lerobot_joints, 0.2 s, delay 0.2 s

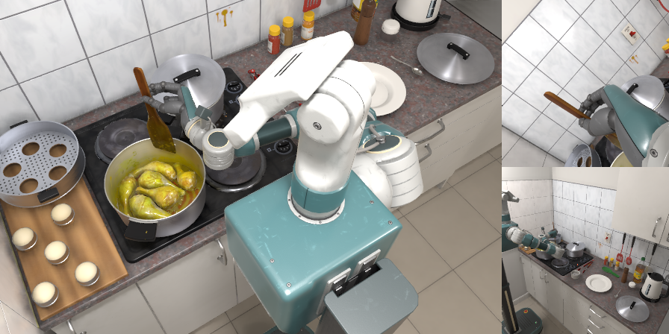R joints 55 30 -83 115 147 74 -6, 580 64 309, 70 72 -1, 72 -69 8, 2, tips 13 39 124, 24 56 125, 5 55 125, -10 43 56, -22 42 51. Torso joints 884. Base. Camera -182 248 1084, 49 -30 -82, -52 -85 -1
{"j1.pos": 54.9, "j2.pos": 30.0, "j3.pos": -83.1, "j4.pos": 115.4, "j5.pos": 146.6, "j6.pos": 73.9, "j7.pos": -6.1, "grip.pos": 2, "thumb_x.pos": 13.3, "thumb_y.pos": 38.5, "thumb_z.pos": 124.2, "index_x.pos": 24.2, "index_y.pos": 55.7, "index_z.pos": 124.7, "middle_x.pos": 5.3, "middle_y.pos": 55.5, "middle_z.pos": 125.0, "ring_x.pos": -10.0, "ring_y.pos": 42.8, "ring_z.pos": 55.9, "little_x.pos": -21.9, "little_y.pos": 41.9, "little_z.pos": 50.9, "t1.pos": 884.5, "forward.pos": 0.0, "left.pos": 0.0, "turn_left.pos": 0.0}

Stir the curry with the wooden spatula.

{"j1.pos": 54.7, "j2.pos": 30.3, "j3.pos": -83.2, "j4.pos": 115.4, "j5.pos": 146.3, "j6.pos": 73.1, "j7.pos": -5.7, "grip.pos": 0, "thumb_x.pos": 16.3, "thumb_y.pos": 67.5, "thumb_z.pos": 110.2, "index_x.pos": 21.0, "index_y.pos": 43.6, "index_z.pos": 119.8, "middle_x.pos": 5.4, "middle_y.pos": 39.5, "middle_z.pos": 116.0, "ring_x.pos": -10.1, "ring_y.pos": 43.0, "ring_z.pos": 55.8, "little_x.pos": -21.6, "little_y.pos": 41.9, "little_z.pos": 50.8, "t1.pos": 884.5, "forward.pos": 0.0, "left.pos": -0.1, "turn_left.pos": 0.0}
